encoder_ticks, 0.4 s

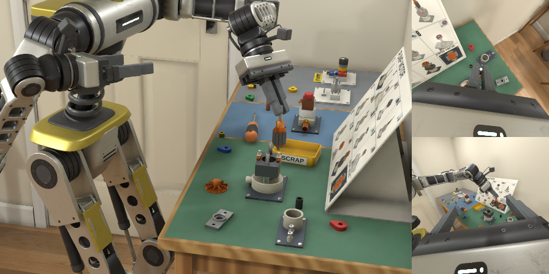R joints -12 42 59 130 -50 79 -40, 295 -292 349, 51 86 -7, 86 -50 14, 110. L joints 87 12 -79 92 -123 73 50, 530 -86 225, 56 -35 -75, -53 -85 0, 7. Torso joints 428. Base. Camera 944 -1324 753, -39 82 -42, 90 43 1
1908,2529,2720,3524,1479,2946,1588,110,3043,2179,1145,3096,647,2874,2620,7,428,0,0,2048

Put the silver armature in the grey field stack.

1907,2529,2720,3524,1478,2946,1588,110,2997,2299,1131,3275,606,2888,2679,0,428,0,0,2048
